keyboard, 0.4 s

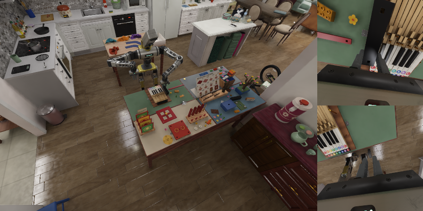R -266 1126 1255, 0 100 0, -94 0 -35, 15. L 112 1315 1308, 1 100 0, -91 1 -42, 36. Base. Camera 1407, 2 80 60, 100 -3 0

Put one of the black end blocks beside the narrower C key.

L> f9 x36
